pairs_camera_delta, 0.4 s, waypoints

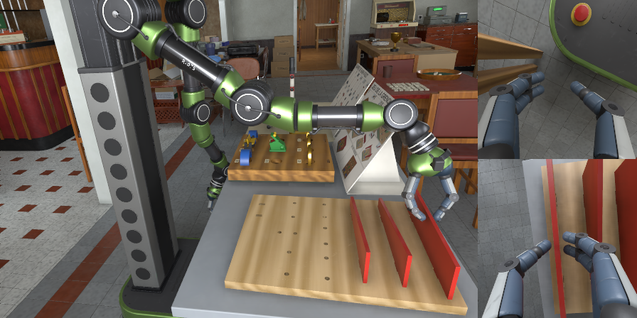R 432 125 748, -3 100 0, -97 -3 22, 17, tips 0 -18 145, 12 17 147, -12 16 146. L -82 270 1635, 26 93 25, -96 28 -7, 40, tips 0 29 146, 12 -28 147, -12 -28 147. Base. Camera 1284, -7 -91 -40

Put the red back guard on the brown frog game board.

R: position x=+1 y=+18 z=+7 rotation rx=+0.0 ry=-0.2 rz=-0.1 grip=-13 thumb thumb_x=+0 thumb_y=+7 thumb_z=+0 index index_x=+0 index_y=-8 index_z=+0 middle middle_x=+0 middle_y=-6 middle_z=+0 | L: position x=+0 y=+0 z=+0 rotation rx=-0.1 ry=+0.0 rz=+0.0 grip=+1 thumb thumb_x=+0 thumb_y=+0 thumb_z=+0 index index_x=+0 index_y=+0 index_z=+0 middle middle_x=+0 middle_y=+0 middle_z=+0
